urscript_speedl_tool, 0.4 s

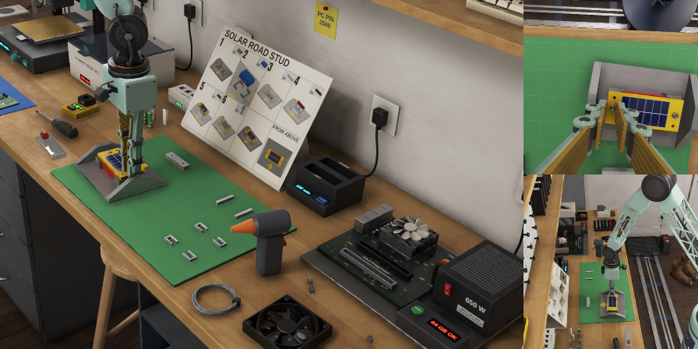R -262 906 1499, -2 100 0, -57 -1 82, 17. Base. Camera 977, 3 52 85, 100 -5 0

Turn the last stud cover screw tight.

speedl(in_tool([0.017, 0.033, 0.001, 0.00, 0.00, 0.00]), a=5)
rq_move(233)
set_base([0.000, 0.000, -0.002])
